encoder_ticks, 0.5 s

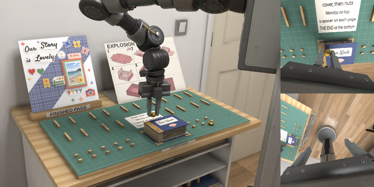R joints 158 7 -123 137 -27 33 -141, 304 -86 1318, 0 0 -100, 0 -100 0, 110. L joints 50 83 -97 128 -53 -31 -21, 230 455 939, 0 0 -100, 56 -83 0, 21. Torso joints 918. Base. Camera -842 189 1448, 89 27 -37, 30 -95 3
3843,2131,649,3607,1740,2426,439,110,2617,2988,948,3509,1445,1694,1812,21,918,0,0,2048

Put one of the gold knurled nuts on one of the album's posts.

3844,2131,650,3608,1740,2426,440,110,2574,3017,935,3501,1516,1691,1915,13,918,0,0,2048
